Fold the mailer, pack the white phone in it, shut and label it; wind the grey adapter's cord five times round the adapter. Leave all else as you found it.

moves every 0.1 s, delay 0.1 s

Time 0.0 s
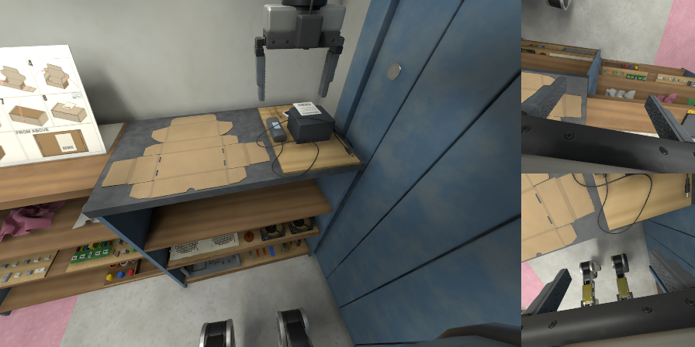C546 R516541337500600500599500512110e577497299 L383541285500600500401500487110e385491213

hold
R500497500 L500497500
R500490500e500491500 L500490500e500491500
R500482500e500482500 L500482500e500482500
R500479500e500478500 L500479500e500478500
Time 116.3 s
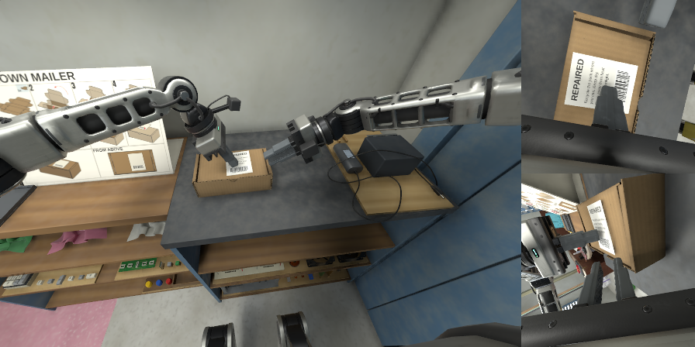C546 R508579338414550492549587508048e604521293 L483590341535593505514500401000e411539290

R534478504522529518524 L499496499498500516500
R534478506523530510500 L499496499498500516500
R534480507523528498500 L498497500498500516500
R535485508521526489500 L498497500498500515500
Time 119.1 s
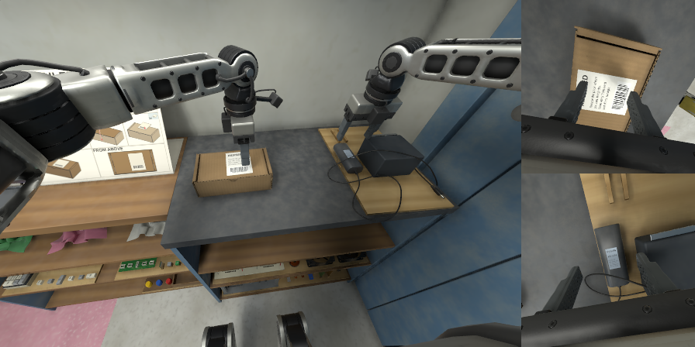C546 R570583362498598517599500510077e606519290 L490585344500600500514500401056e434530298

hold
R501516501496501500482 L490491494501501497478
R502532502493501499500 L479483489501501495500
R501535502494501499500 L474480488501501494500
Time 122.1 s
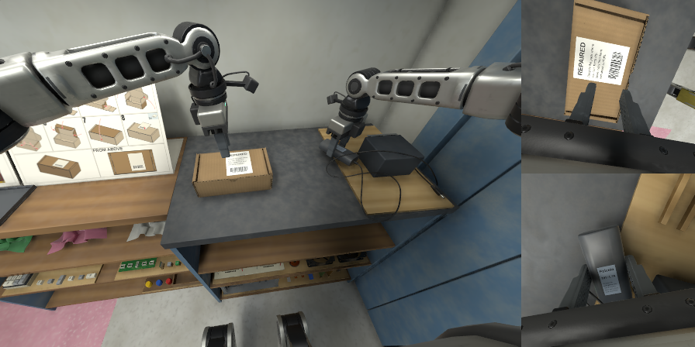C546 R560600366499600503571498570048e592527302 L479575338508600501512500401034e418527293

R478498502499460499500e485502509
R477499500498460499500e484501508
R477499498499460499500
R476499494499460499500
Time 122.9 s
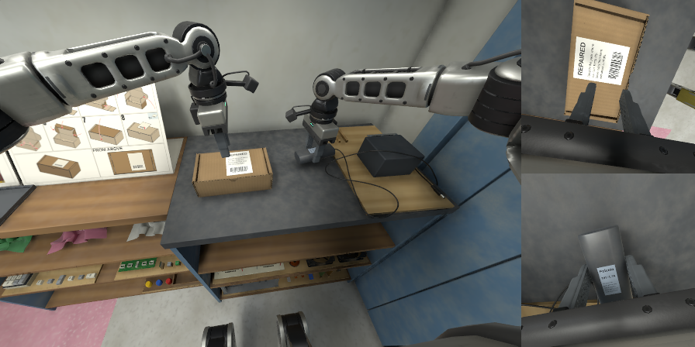C546 R540599359500600500467500594048e585528306 L479575338508600501512500401034e418527293

R484499484500477500500e499495500
R495500494
hold
hold
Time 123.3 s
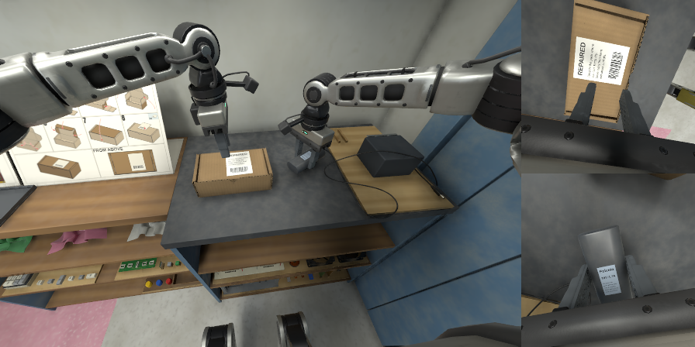C546 R535600353500600500442500581048e585526305 L479576338508600501512500401034e418527293

hold
B499500500
B490500500
B475500500
B463500500
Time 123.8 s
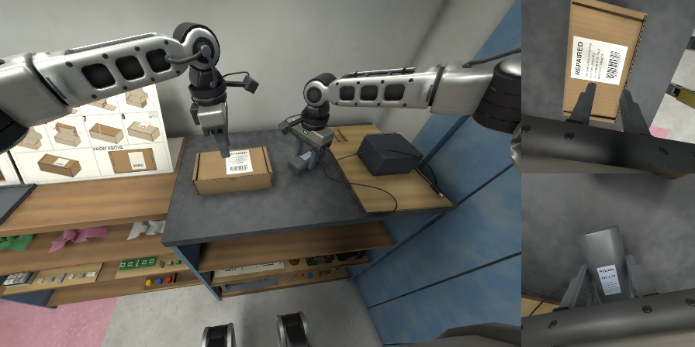C546 R535600353500600499442501582048e586526305 L479576338509600501512500401034e418527292

B461500500
B470500500
B487500500
R500500502
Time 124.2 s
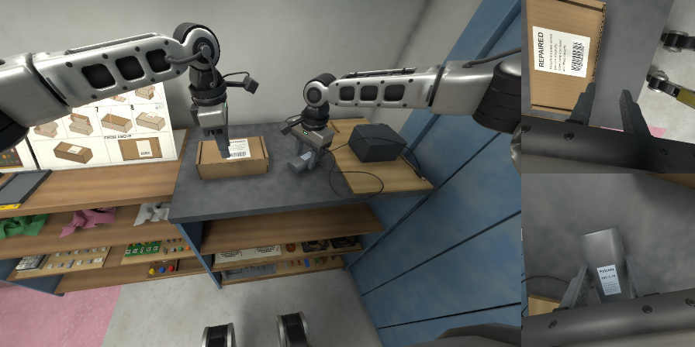C546 R535599354500600500442500582048e585526307 L479575338508600501512500401034e418527294

hold
hold
hold
hold
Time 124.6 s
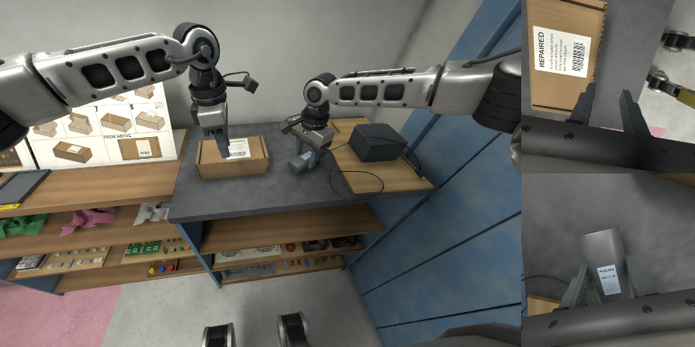C546 R535600354500600500442500582048e585526305 L479576338508600501512500401034e418527293

hold
R489499493500484500500
R479500485500469500500
R477500477499463500500
R481500471498463500500e499497500
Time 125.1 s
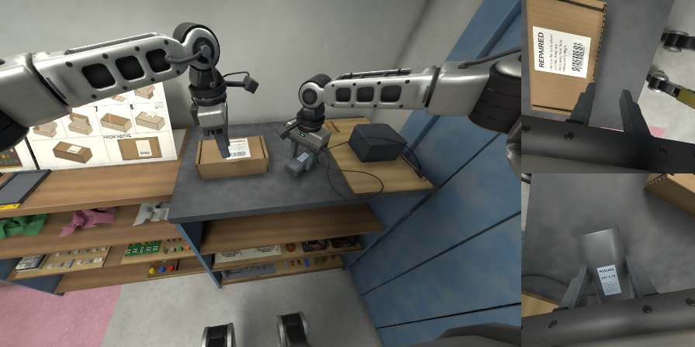C546 R530600350500600500425500566048e584527306 L479576338508600501512500401034e418527293

R486501463498463500500e504497498
R489501457497464501500e506496497
R493501453496466501500
R497502454496470501500
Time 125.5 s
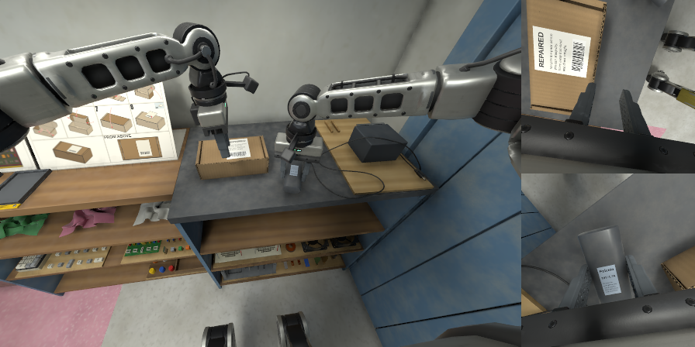C546 R524601335501600497401501516048e585526305 L479576338509600501512500401034e418527293

R499508470497482501500
R500513490
R500509499
R500503500500501500522
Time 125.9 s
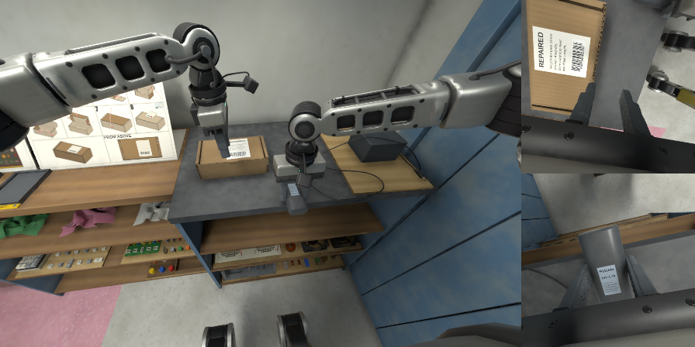C546 R523605322501600493401500487048e588528304 L479576338509600501512500401034e418527293

hold
hold
R500500501
R500500500503500500500
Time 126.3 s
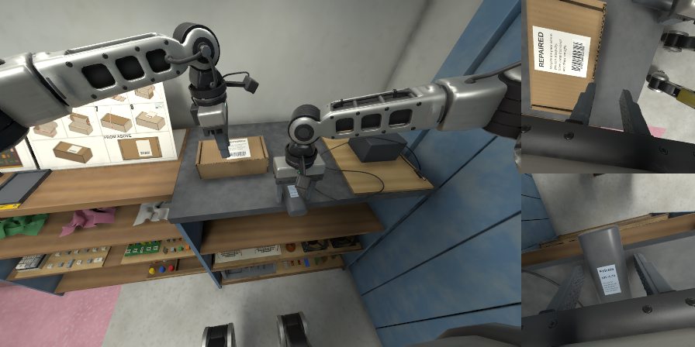C546 R523605322501600493401500487070e588528305 L479576338508600501512500401034e418527293

R501500499515500501500
R502499497528500503500
R501497495535500504500
R500497496536499505500
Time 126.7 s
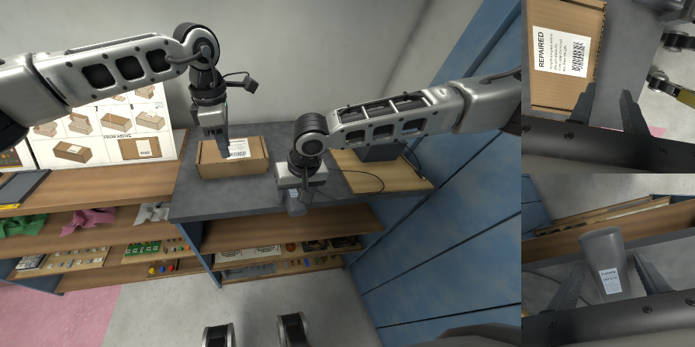C546 R523604321498598522401501488070e592526302 L479576338509600501512500401034e418527293

R500498497536499505500
R500498496536500505500
R499497496536500505500
R498498497536500506500
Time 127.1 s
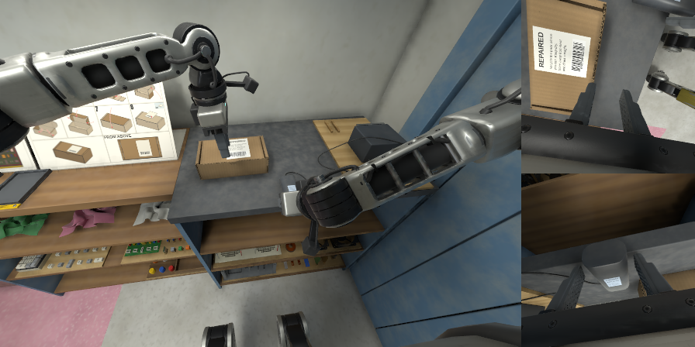C546 R524604319493577564401501487070e591533303 L479576338509600501512500401034e418527293

R499498497537499506500e479553501
R500499496537500505500e486559493
R500499495535500505500e492557485
R500499495533500504500e503554475
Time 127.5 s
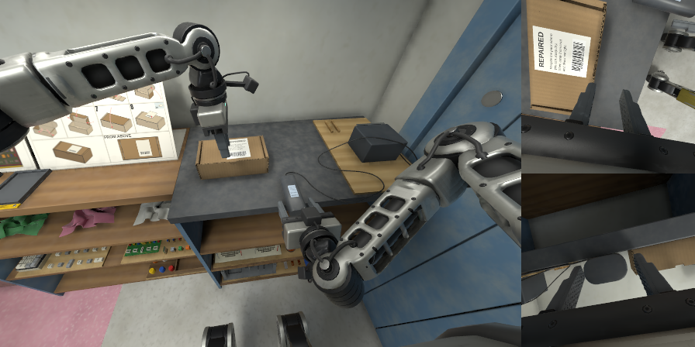C546 R523603317488526596401499487070e583560302 L479576338509600501512500401034e418527293

R501500496522500502500e507537478
R502500498509500500500e504515489
hold
hold
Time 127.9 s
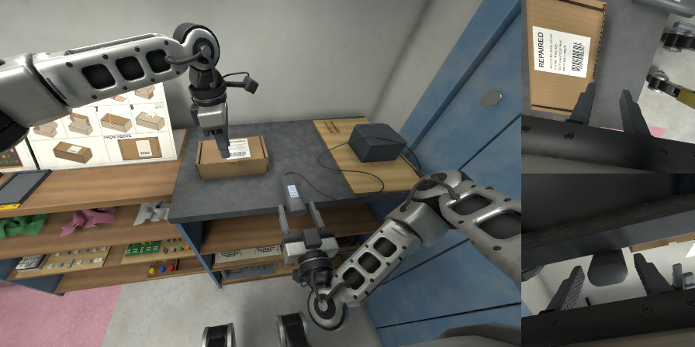C546 R524603316487500599401500487070e584570296 L479576338508600501512500401034e418527293

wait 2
R499500501
hold
R500500501
hold
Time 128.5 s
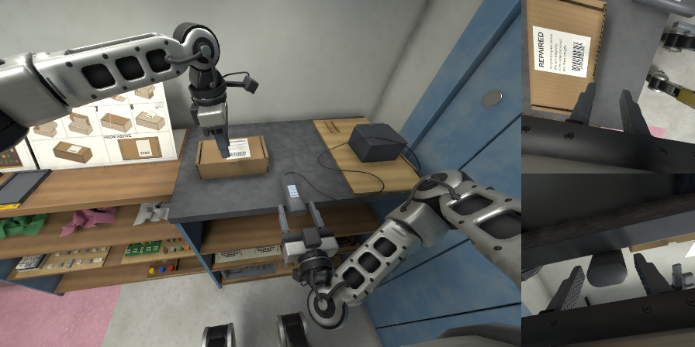C546 R523603316487500599401500487070e585570296 L479576338508600501512500401034e418527293

hold
hold
R500500500503500479500e506506493 L522500498500500496540
R500500501506500458500e514510486 L543500495501500492540
R500500501507500451500e517513481 L552501494501500491540
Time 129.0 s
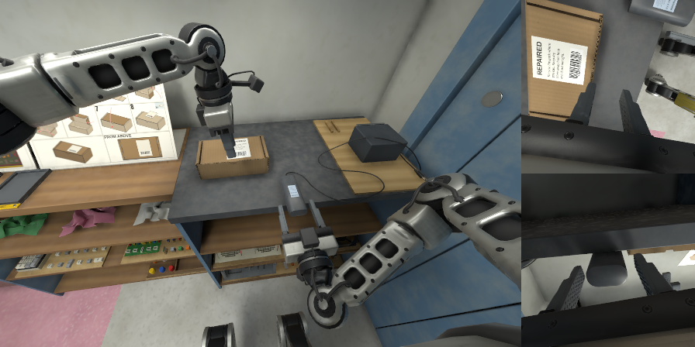C546 R524603316487500599403522488070e586570295 L486575337513599501512500401048e420528294

R499500501507500451500e517513479 L551502495501500491512
R500500501507500450500e516513478 L549506496501500490500
R500500501506500450500e515512478 L548512498502499490500
R500500500506500450500e511510482 L546520501502499490500
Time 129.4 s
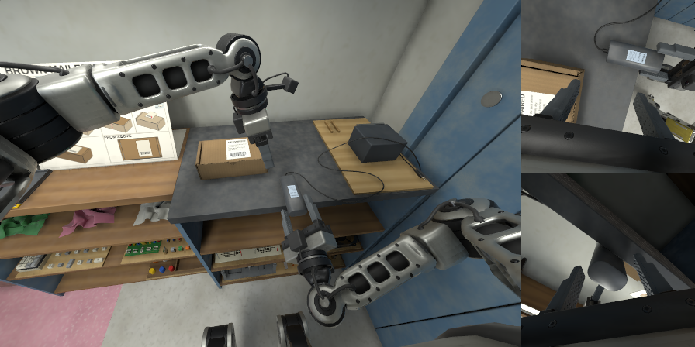C546 R523603317488500599452588494070e594578284 L510579335528596503513500401076e433532297

R500500500506499453500 L544525503502500489500
R500500500504499471500 L541528503501500489500
R500500500502500490460 L539529504502500490500
R500500500500500499460 L533531503502500492500
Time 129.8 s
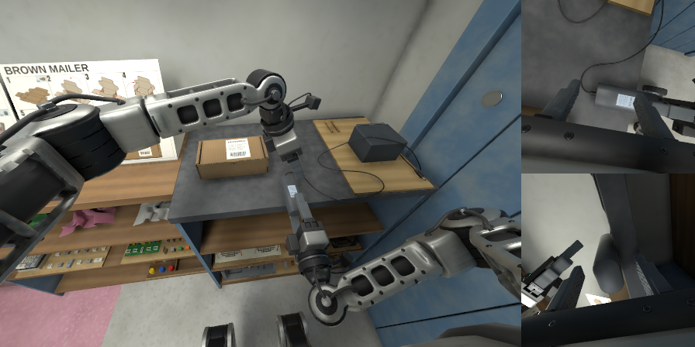C546 R523603317487500599495600500056e595578282 L529590336542590505513500401076e443542298

R500500500500500500460 L525532503501500495500
R500500500500500500470 L516533502
L510532502
L505520501
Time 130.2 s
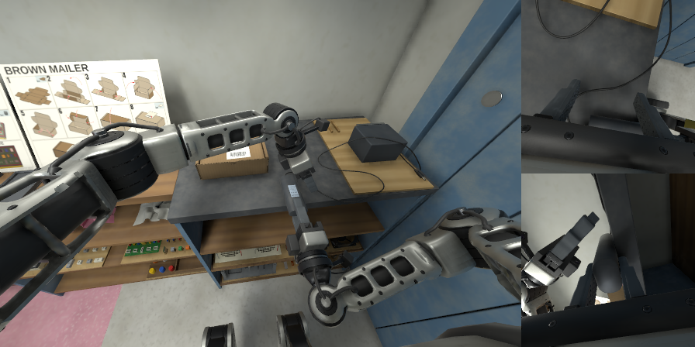C546 R523603317487500599495600499030e595578283 L537604337546588506513500401076e450550296

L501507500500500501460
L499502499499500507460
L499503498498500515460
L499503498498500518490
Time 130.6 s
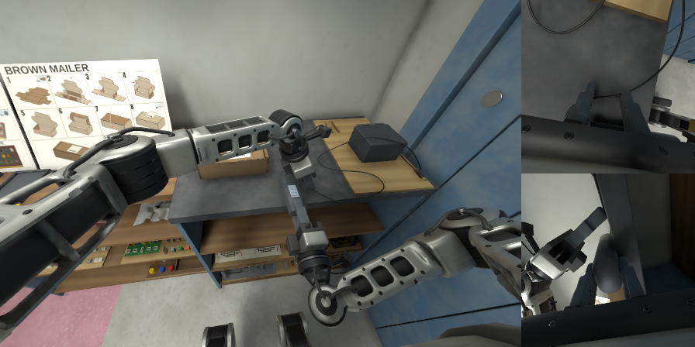C546 R523603317487500599495600499030e595578282 L537606338540592505513500401023e453550296

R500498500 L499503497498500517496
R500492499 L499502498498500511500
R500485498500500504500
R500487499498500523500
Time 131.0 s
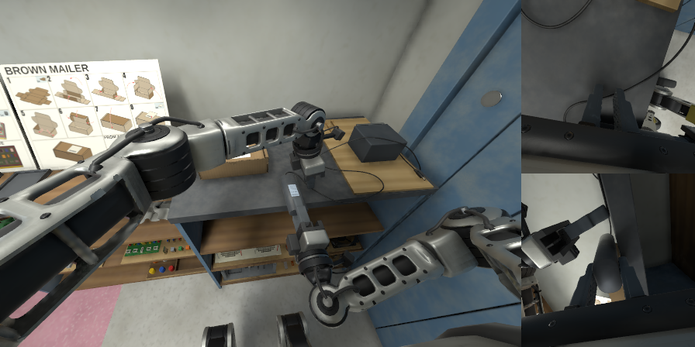C546 R523600316487501599493600498031e596577283 L537606337521598502513500401016e467545294

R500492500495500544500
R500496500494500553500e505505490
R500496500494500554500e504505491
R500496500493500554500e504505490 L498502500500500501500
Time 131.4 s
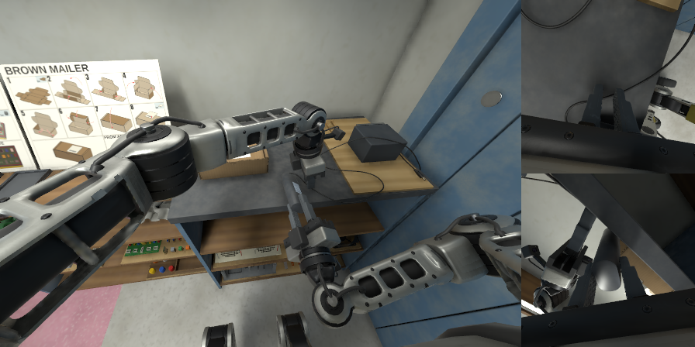C546 R523598316487500599429569491030e598579279 L537606337522598502513500401016e467545294

R500497500493500554500e504505490 L498502499500500501497
R500498500494500554500 L499502490500500503500
R500498501494500551500 L500502480500500505500
R500499506496500532500 L501503474499500506500
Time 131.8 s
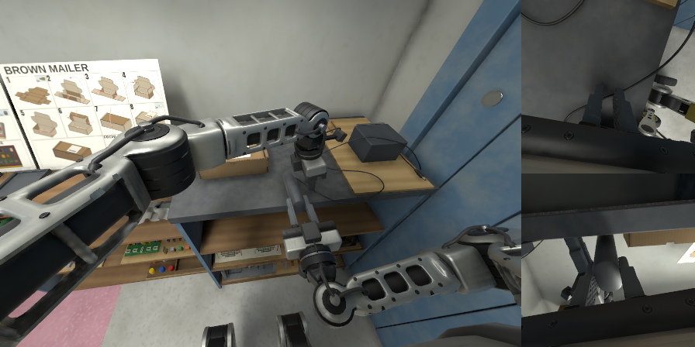C546 R524597316487501599401496487030e600581274 L537606333518598503513501401013e466544295

R499499513 L501503474499500506500
R497499519501500502500e498495509 L501503482
R495499522501498504500e498494510 L502503490498501501500
R495499517499497523500e501496503
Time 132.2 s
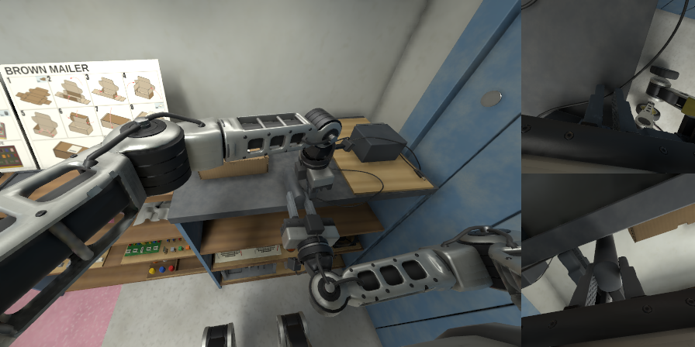C546 R524597321490501600401486491031e599581275 L536606328512599504514503401014e465543295

R496499510496497544500e503500496
R495499507495496553500e504502492
R495498506495496555500e505502492
R495498506496496555500e504502492
